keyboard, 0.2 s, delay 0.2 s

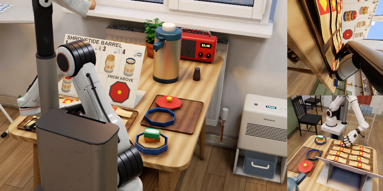R -186 997 1519, 74 64 -20, 27 -2 96, 31, tips 21 30 177, 21 102 178, 9 62 91, -14 59 81, -31 59 74. Base. Camera 1772, 2 47 88, 100 -4 0

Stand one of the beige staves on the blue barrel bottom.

> d14 r34 k4 e3 j7 x14
